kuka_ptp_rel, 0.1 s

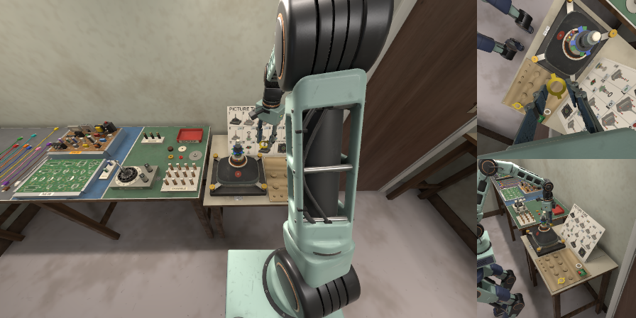R joints -18 26 -21 98 10 58 34, 524 18 268, 0 0 -100, 65 76 0, 45. Torso joints 327. Base. Camera -2 135 752, 66 0 -75, 0 -100 0

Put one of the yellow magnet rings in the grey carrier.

PTP_REL {A1 -2.81, A2 -0.27, A3 -1.08, A4 -1.89, A5 0.09, A6 2.70, A7 8.92}
GRIP(42.2)
